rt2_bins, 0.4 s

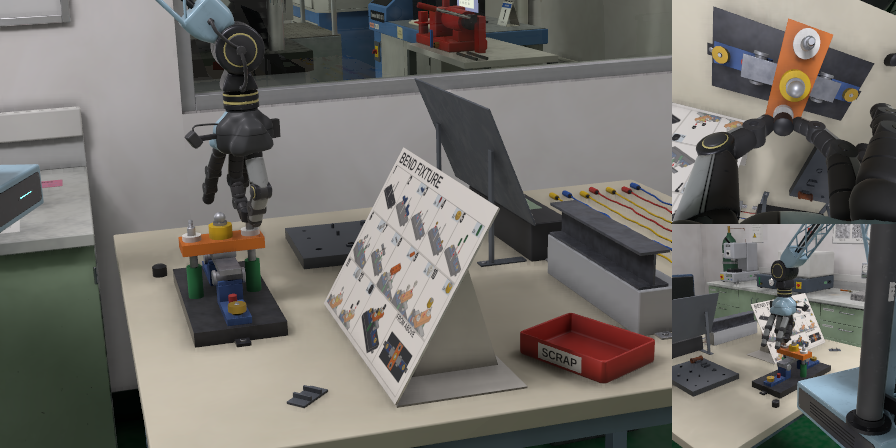R 625 27 167, 0 0 -100, -56 83 0, 20, tips 0 -24 175, 30 114 165, 0 20 177, -30 115 164. Base. Camera 1009 -1709 642, -13 95 -27, 99 12 -4

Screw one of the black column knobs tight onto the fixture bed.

0 129 128 128 129 128 32 248 128 128 128 128 120 133 128 128 128 128 120 133 128 128 128
